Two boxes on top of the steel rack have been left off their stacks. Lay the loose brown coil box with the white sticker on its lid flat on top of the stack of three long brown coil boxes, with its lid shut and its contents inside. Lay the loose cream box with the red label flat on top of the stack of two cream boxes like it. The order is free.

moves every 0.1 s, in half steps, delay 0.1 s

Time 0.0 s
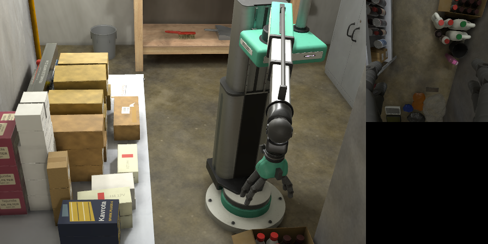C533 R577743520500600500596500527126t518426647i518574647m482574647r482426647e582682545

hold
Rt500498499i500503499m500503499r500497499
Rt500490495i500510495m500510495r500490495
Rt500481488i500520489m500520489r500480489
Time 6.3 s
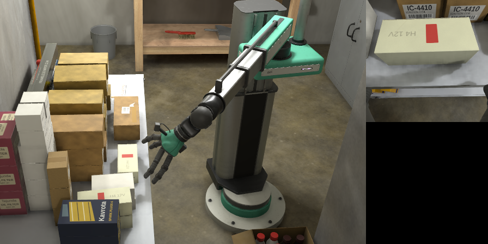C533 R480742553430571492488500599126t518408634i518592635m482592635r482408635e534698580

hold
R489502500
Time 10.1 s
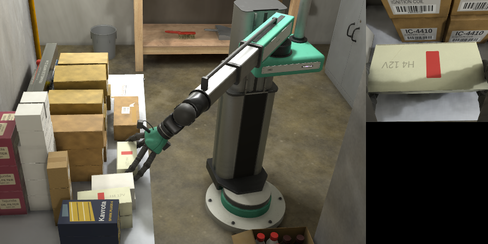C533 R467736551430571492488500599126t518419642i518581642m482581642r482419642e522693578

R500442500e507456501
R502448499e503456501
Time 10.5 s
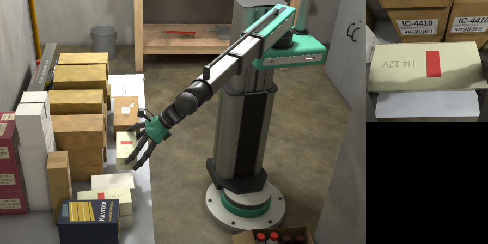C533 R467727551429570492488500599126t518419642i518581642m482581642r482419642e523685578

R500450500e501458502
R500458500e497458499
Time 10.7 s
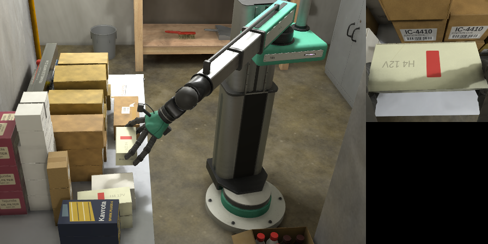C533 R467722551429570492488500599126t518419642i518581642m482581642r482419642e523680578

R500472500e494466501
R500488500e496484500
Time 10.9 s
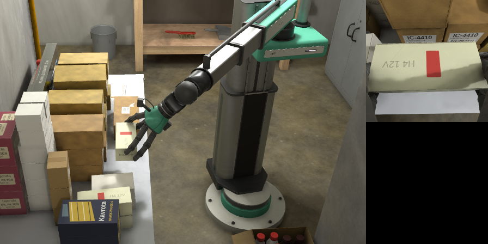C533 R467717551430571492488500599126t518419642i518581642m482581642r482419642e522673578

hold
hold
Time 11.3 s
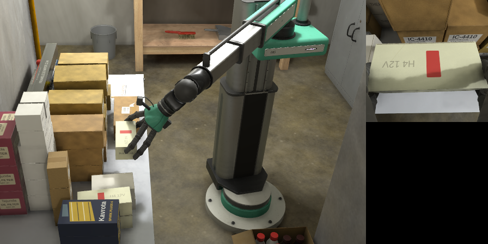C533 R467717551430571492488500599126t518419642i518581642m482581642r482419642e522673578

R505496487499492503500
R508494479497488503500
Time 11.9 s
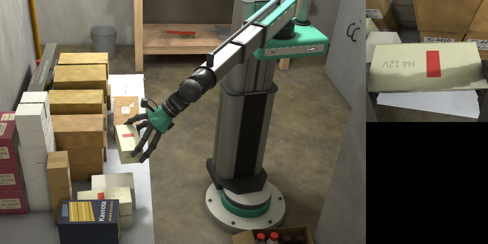C533 R471715542430567477470502595126t518419642i518581642m482581642r482419642e526673578

R532484448495468509500
R531484447495466509500
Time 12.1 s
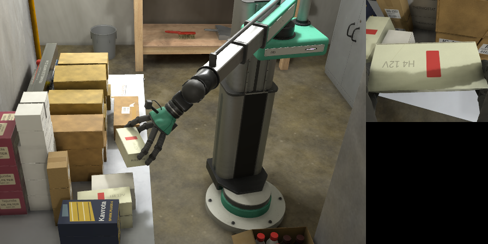C533 R474713538431565469461502592126t518419642i518581642m482581642r482419642e527673578

R522486446494466507500
R499490445497466503500
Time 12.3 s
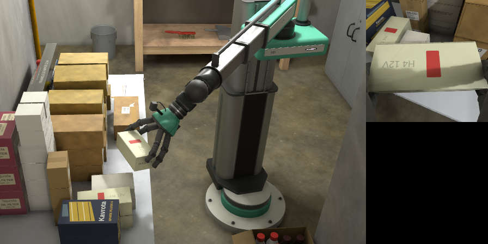C533 R477711530434562457447502585126t518419642i518581642m482581642r482419642e529673578

R479496444499466503500
R467498442499466503500i500487505m500489504r500513505
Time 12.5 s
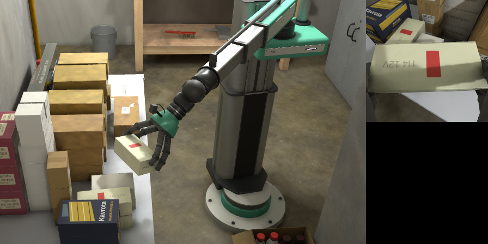C533 R476711523440561449436502577126t518419642i518581642m482581642r482419642e524673576

R465500446500466500500
R467498451500464500500
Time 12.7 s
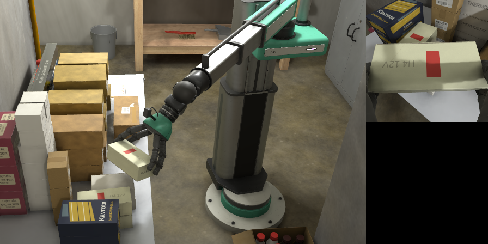C533 R473711518445561443429501571126t518419642i518581642m482581642r482419642e521673575

R470498452500464500500
R473500455500464500500
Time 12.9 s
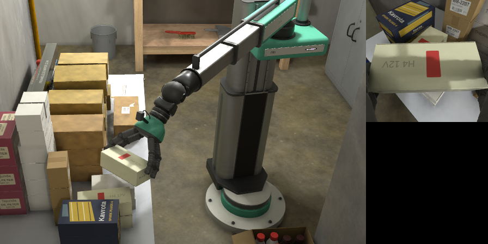C533 R469711513453561436420502560126t518419642i518581642m482581642r482419642e513673574

R475500459500464500500
R475500463501466502500
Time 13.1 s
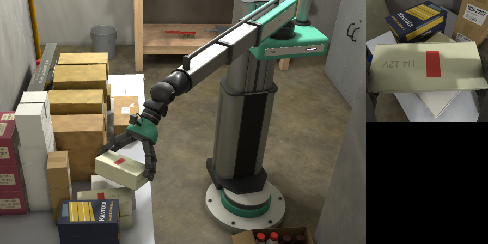C533 R467711507462561431413502549126t518419642i518581642m482581642r482419642e506673571

R477500464501466502500
R481500467500464500500
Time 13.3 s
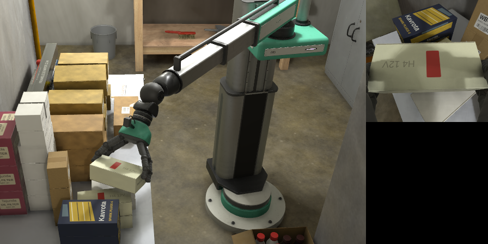C533 R464711503471561426407501537126t518419642i518581642m482581642r482419642e498673570

R481500471500464500500
R480500476500466500500
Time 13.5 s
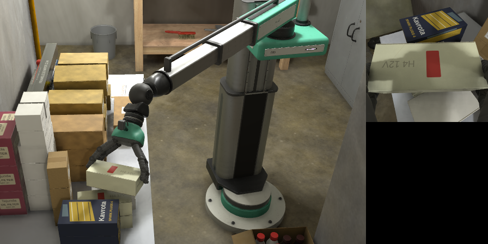C533 R462711499484561423402501521126t518419642i518581642m482581642r482419642e487673566

R481500478500466500500
R484500483501468502500
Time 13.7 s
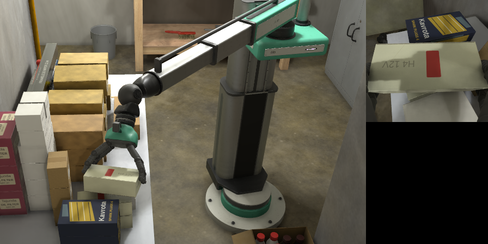C533 R460711497491561422401501512126t518419642i518581642m482581642r482419642e483673565

R485500487501470502500
R485500491500474500500
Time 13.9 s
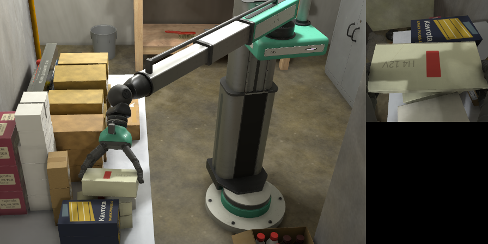C533 R459711495502562421400500497126t518419642i518581642m482581642r482419642e473673563

R486502493502476499500
R491508495507480501500
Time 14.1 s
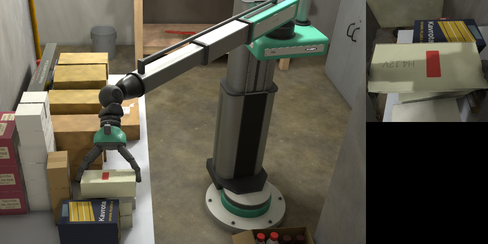C533 R457711494510562422401500487126t518419642i518581642m482581642r482419642e467673561

R493516499512486501500
R494520501512492501500
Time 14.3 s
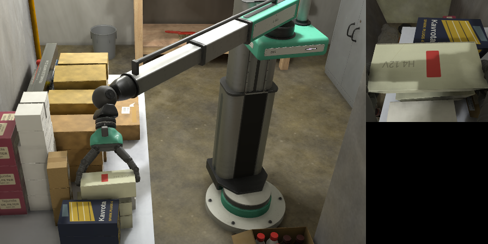C533 R457712494513564425402500483126t518419642i518581642m482581642r482419642e465673560

R496520502512498501500
R501514502510500502500
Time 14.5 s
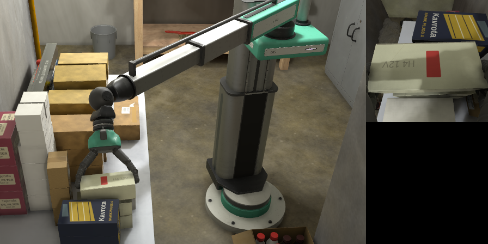C533 R456715494514568429402500481126t518419642i518581642m482581642r482419642e463673557

R501508502507500501500
hold
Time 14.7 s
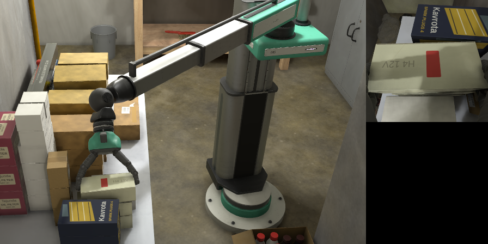C533 R456716494514570430402500480126t518419642i518581642m482581642r482419642e464673557

hold
hold
Rt500504502i500491504m500493503r500508504
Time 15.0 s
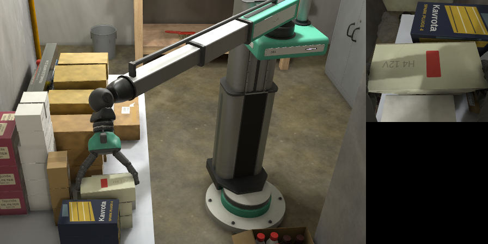C533 R456717494514571431402500481126t518419642i518581642m482581642r482419642e463673556

R500502500500500500500t500501501i500498501m500498501r500502501
Rt500499499i500501499m500501499r500499499
Rt500498498i500502498m500502498r500498498
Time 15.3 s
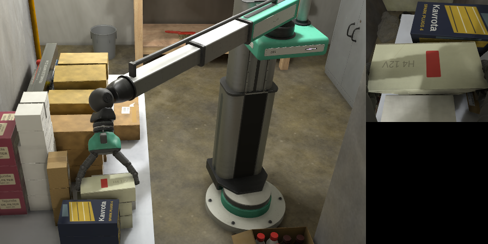C533 R456717494514571431402500481126t519418642i518582641m482582642r482417641e464673556

Rt500497498i500503498m500503498r500497498
R500500500t500494495i500505496m500505496r500495496
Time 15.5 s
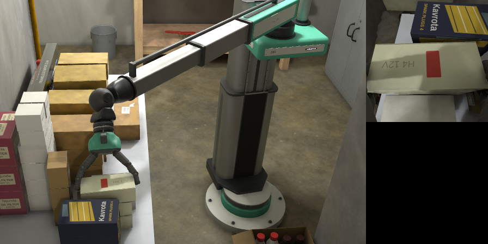C533 R456717494514571431402500480126t519417641i518583640m482583641r482416640e464673556

Rt500494496i500507496m500507496r500494496
Ri500505497m500505497r500496497
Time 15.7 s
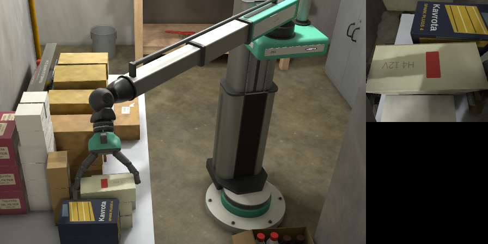C533 R456717494514571431402500481126t519414639i518585639m482585639r482414639e464673556

hold
R500496500496500500500
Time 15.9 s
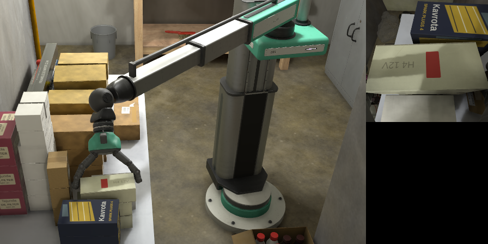C533 R456717494514571431402500481126t519410636i518590636m482589637r482411636e464673556

R500490500493500499500r500499500
R501482502488500499500
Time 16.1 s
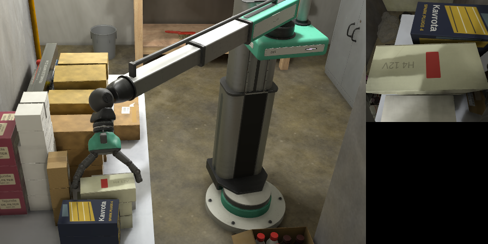C533 R456716494514570430402500481126t519410636i518590636m482590636r482410636e463673557

R499474503485500496500
R498466505480500496500
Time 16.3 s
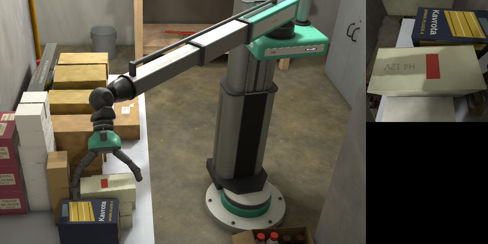C533 R457714494515566426402500480126t519410636i518590636m482590636r482409636e463673560

R500458509476500495500
R508450514472500495500
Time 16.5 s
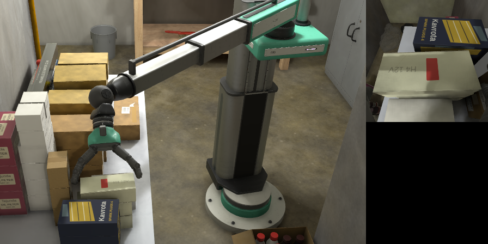C533 R456711495515561422402500481126t519410636i518590636m482590636r482409636e463673561

R519448518472500495500
R536456526478500495500
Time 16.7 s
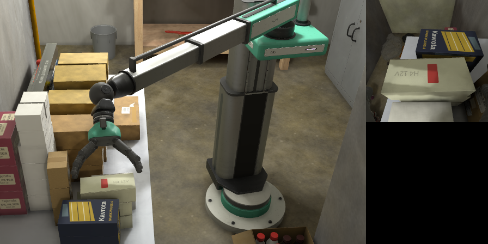C533 R457705496517552416402500481126t519410636i518590636m482590636r482409636e463673566

R544466530483500497500
R548478529488500497500
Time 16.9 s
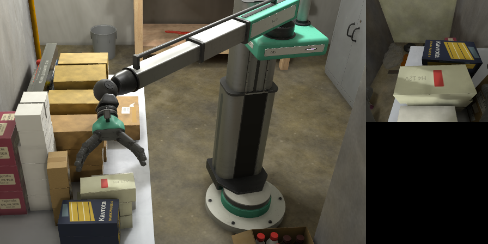C533 R461700498517545412402500481126t519410636i518590636m482590636r482409636e466673571

R544488524493500499500
R538492520496500500500
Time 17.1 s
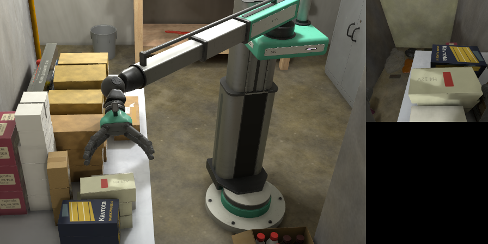C533 R466698502518540410402500481126t519410636i518590636m482590636r482409636e471673576

R529492515497498499500
R514496507
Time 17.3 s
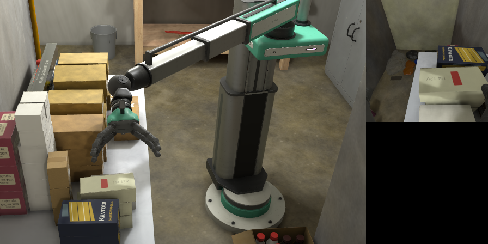C533 R470697504518538409402500481126t519410636i518590636m482590636r482409636e475673579

R503498501500500500500
hold
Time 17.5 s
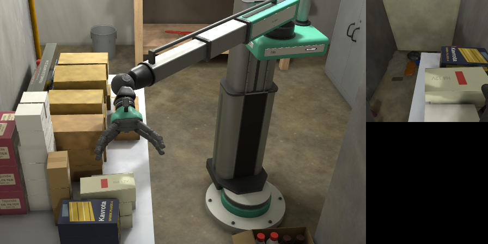C533 R472696505518537409402500480126t519410636i518590636m482590636r482409636e477673580

hold
R505500511t500505504i500494504m500494504r500507505
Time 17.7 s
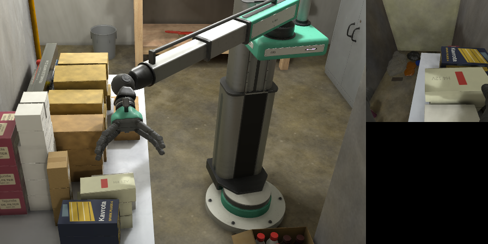C533 R472696505518537409402500480126t519410636i518590636m482590636r482409636e477673580

R513502525502502499500t500511508i500488508m500488508r500513509
R523502540t500511508r500513509
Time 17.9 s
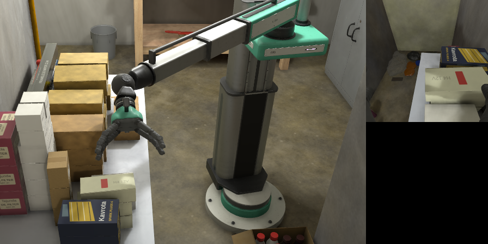C533 R473696507518537409402500481126t519413638i518588638m482587638r482412638e478673583

R528502553503504501500t500511507i500489507m500489507r500513507
R530502572t500510504i500489505m500489504r500514504
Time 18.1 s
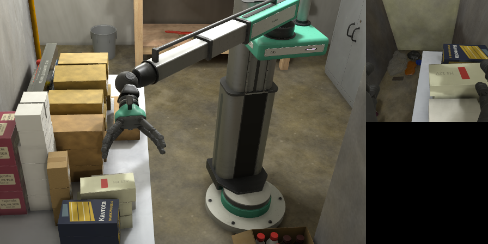C533 R475696510518538409402500481126t519419643i518581642m482581642r482419643e480673585

R529502588503504501500t500509502i500489503m500489503r500514502
R517504596503504501500t500507500i500489501m500489501r500511500
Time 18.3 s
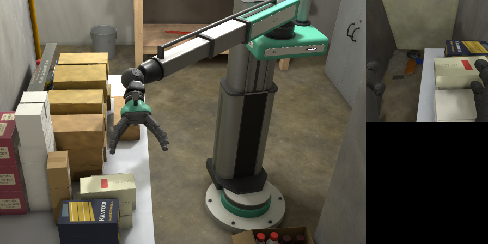C533 R478697518516538409402500483126t519425646i518576645m482575646r482427646e484673593

R504504601503504501500t500504500i500495500m500495500r500504500
R499502604502504499500t500504500i500496500m500496500r500502500
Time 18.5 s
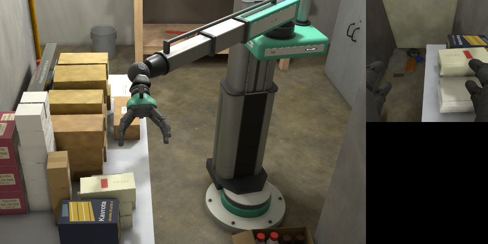C533 R480697528514539409401500484121t519431647i518568647m482567647r482436647e488673603

R499502604502504499500t500502500i500496500m500497500r500501500
R500504601t500503500
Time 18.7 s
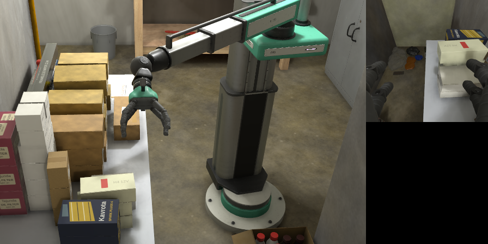C533 R480697540513539409401500486116t519433647i518566647m482565647r482437647e489673614

R498504602503502501500t500504500
R498504602503504501500t500503501i500496501m500496501r500504501
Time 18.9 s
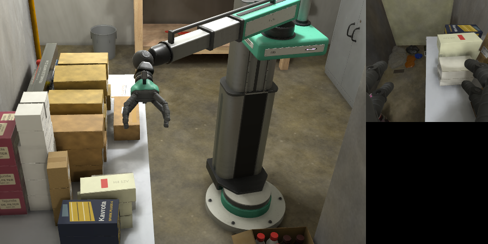C533 R480698551512540409401500487112t519435647i518562647m482563647r482438647e491673625

R498504602t500506501i500490501m500489501r500511501
R500504601502502499500t499500500i500498500m500499500r500501500
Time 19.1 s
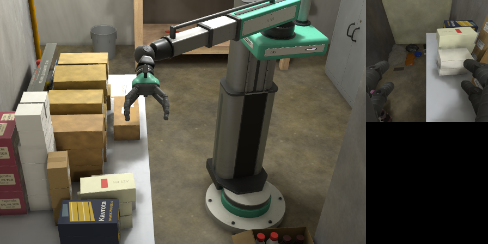C533 R479698563510540409401500489108t519437647i518561647m482562647r482439647e492673635

R500504601504504498500t500504500i500495500m500494500r500505500
R498504602t500498499i500506499m500506499r500493499
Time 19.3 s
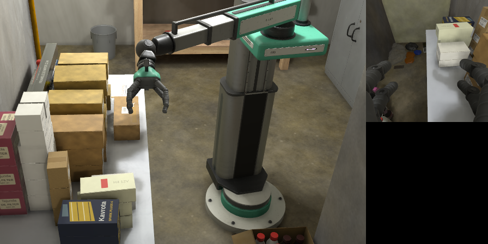C533 R479699577509541409401500490101t518439647i518556647m482557648r482444648e494673651

R499504604503502501500
R498504602503504501500
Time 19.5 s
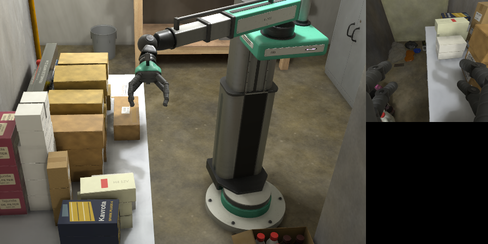C533 R479699589508542409400500491102t518440647i518558647m482558647r482442647e495673661

R500504601503504501500
R498504602503502501500
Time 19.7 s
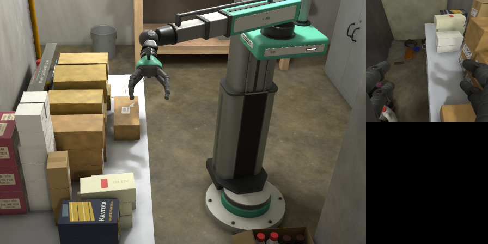C533 R479699597507542410400500492106t518438647i518561647m482561647r482439647e495673666

R498504602502504499500
R498504602502504499500
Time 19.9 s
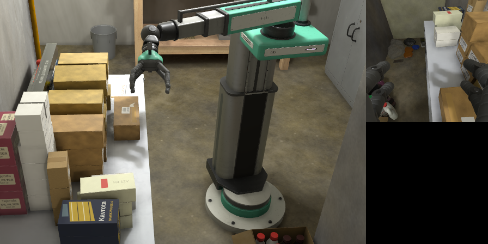C533 R478700612506543410400500494107t518438647i518561647m482562647r482438647e497673682

R498504602503502501500
R491504601503502501500
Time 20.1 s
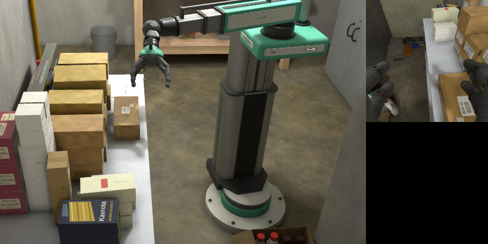C533 R478700620505543410400500495107t518438647i518561647m482562647r482438647e498673687

R482502596502504499500
R461502579
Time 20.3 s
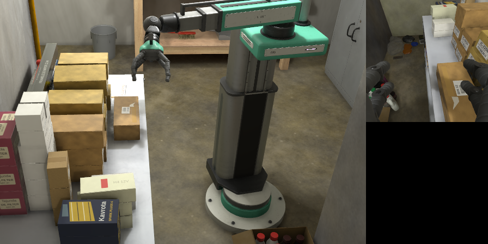C533 R477700631504544410400500496107t518438647i518561647m482562647r482438647e498673696

R439502558
R431502542
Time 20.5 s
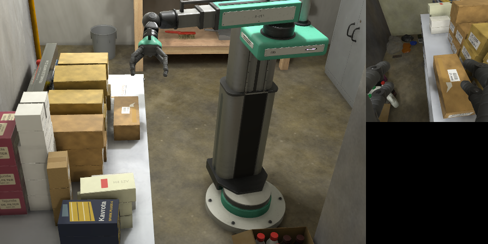C533 R474700641503544410400500497107t518438647i518561647m482562647r482438647e496673704

R438502533
R448500526
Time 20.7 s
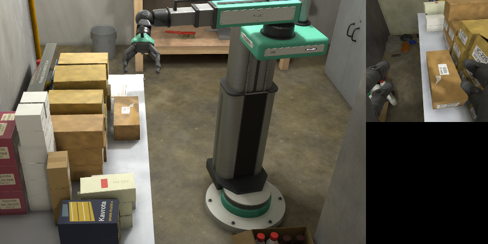C533 R466700646503544410400500497107t518438647i518561647m482562647r482438647e488673708

R456500520
R468500517
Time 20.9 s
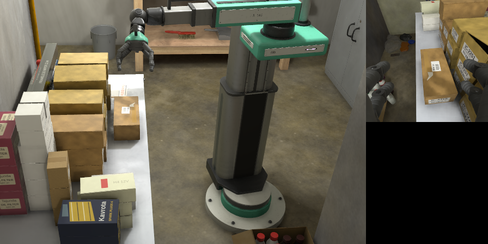C533 R460700649503544410400500497107t518438647i518561647m482562647r482438647e482673710

R479500512
R489500505
